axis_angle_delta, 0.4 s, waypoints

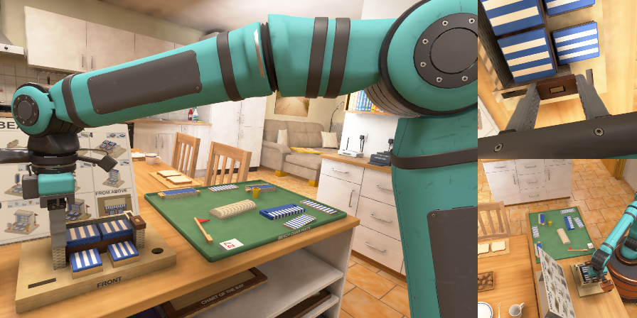R 369 633 886, 0 0 -100, -91 -42 0, 47. Base. Camera -127 427 1136, 95 -24 -18, -22 -97 9

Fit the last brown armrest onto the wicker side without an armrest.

position: 0.0 0.0 0.2; gripper: 6.2
